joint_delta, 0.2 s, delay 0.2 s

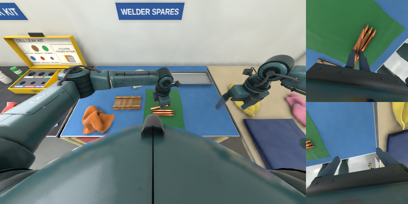R joints 67 81 -74 120 -96 86 -141, 360 -362 953, 0 0 -100, -1 -100 0, 110. L joints 73 6 -93 84 73 -83 4, 422 -47 866, 1 -1 -100, -97 -25 0, 13. Torso joints 431. Base. Head 0 54. Camera 102 0 1349, 58 0 -81, 0 -100 0

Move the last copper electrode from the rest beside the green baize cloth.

L500472472472506526372487
